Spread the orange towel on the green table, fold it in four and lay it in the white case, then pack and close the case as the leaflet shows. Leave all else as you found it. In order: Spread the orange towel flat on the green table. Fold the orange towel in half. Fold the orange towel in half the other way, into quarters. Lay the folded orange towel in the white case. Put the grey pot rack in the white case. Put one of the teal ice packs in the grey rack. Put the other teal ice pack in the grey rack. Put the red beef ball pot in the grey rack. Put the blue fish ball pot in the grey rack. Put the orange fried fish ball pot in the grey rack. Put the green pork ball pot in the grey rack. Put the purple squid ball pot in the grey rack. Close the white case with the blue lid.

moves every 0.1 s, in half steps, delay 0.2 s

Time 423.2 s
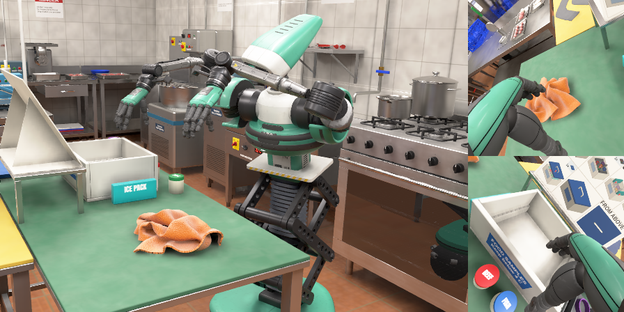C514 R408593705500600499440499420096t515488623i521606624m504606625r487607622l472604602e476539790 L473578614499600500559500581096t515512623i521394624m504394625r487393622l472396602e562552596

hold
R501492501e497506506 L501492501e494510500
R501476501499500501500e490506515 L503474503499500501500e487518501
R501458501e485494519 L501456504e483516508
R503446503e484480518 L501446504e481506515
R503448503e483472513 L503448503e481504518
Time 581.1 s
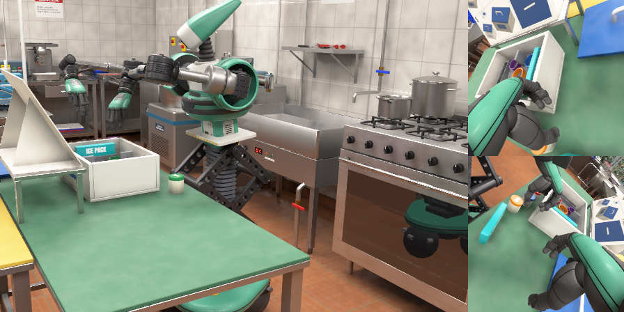C514 R337592772501600500556500417073t515502624i524591625m506591626r490540566l478539560e379554847 L382603746502600505533495594040t515481624i524426625m506425625r490460566l478461559e432542695

L516542561497536503500e492558521
L516538556497532503500e493556522
L514532547498528504500e496546520
L509522533500520503500e500534511
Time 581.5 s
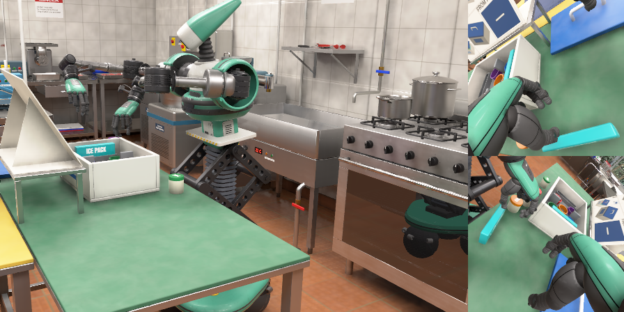C514 R337592772501600500556500417073t515502624i524591625m506591626r490540566l478539560e379554847 L386613759502600501557498582040t515481624i524426625m506425625r490460566l478461559e430553700

L506514521500512503500e500522508
L503506509e500512506
hold
hold
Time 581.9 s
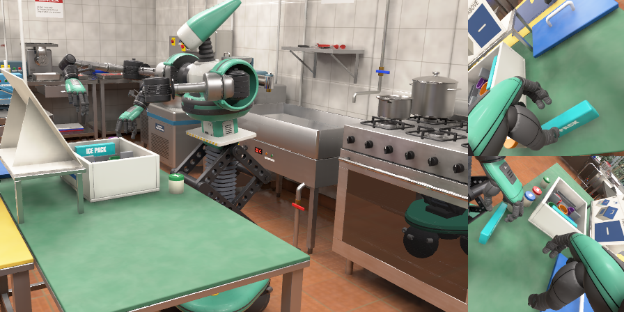C514 R337592772500600500556500417073t515502624i524591625m506591626r490540566l478539560e379554847 L387618766500600500569500572040t515481624i524426625m506425625r490460566l478461559e429560704

hold
L506506497t500498500i500501500m500502500
L510512496500502500500t500496500i500503500m500504500e503518492
L509518495t500496500e505528493
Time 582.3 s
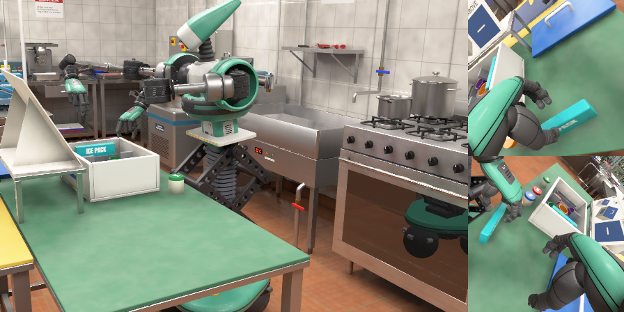C514 R337592772501600500556500417073t515502624i524591625m506591626r490540566l478539560e379554847 L388618767500600500569500572040t515481624i524426625m506425625r490460566l478461559e429561704

L506520497t500496500i500503500m500504500e504530496
L503522500t500497500i500503500m500504500e504528499
L500522500t500497500m500504500e504526502
L500518500t500497500i500503500m500504500e506524500
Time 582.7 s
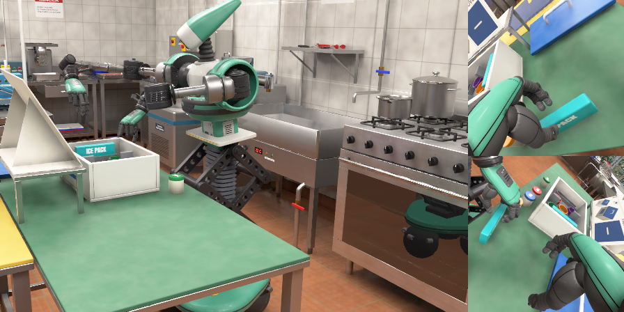C514 R337592772501600500556500417073t515502624i524591625m506591626r490540566l478539560e379554847 L389622766500600500570500572032t515476624i524429625m506430625r490460566l478461559e430566702

L501512499t500497500i500503500m500504500e504520499
Lt500497500m500504500e503512500
Lt499496500i500503500m500504500
Li500503500m500504500
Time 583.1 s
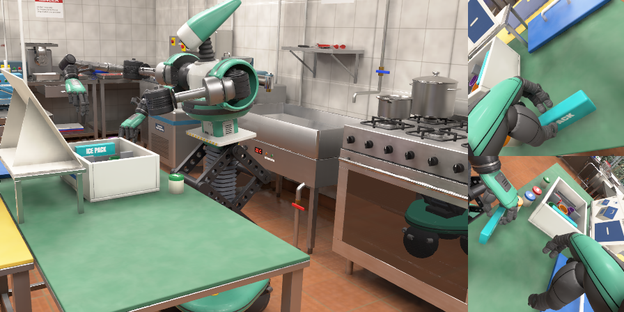C514 R337592772501600500556500417073t515502624i524591625m506591626r490540566l478539560e379554847 L389626766500600500570500572024t516473624i524433625m506435625r490460566l478461559e431571703

Lt500501500m500499500
Li500503501
Li500503501
Li500504500
